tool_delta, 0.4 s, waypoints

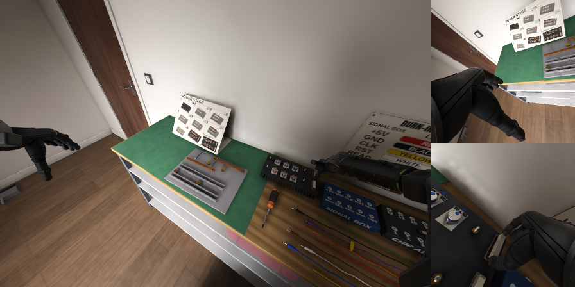R 515 590 461, -2 100 1, 50 0 86, 28, tips 13 12 104, 13 68 105, 5 38 52, -9 35 47, -18 35 43. L -377 261 241, 0 100 0, 13 0 -99, 81, tips 13 10 103, 18 -89 104, 3 -90 105, -11 -90 102, -24 -88 86. Base. Camera 665, 0 65 76, 100 0 0

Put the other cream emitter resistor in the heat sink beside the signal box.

R502499507500500501485t501512498i501489499m500500500r500500500l500500500 L500500500 B500500500
